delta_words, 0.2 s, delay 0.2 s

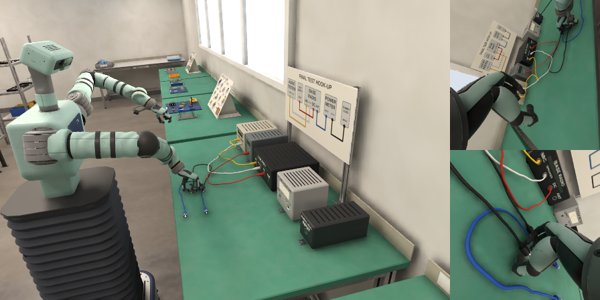R -195 704 1108, -1 97 -24, 100 1 -3, 15, tips 14 20 90, 14 59 91, 5 36 62. L -351 502 1494, 28 95 17, -88 18 45, 15, tips 14 -20 91, 14 -59 92, 5 -37 62. Base. Camera 1553, -3 42 91, 100 7 0

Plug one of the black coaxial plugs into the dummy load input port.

R right 0 tipaway 0 close 7t500505500i500495500m500500500 L right 0 open 1t500500500i500499500m500500499 B500500500
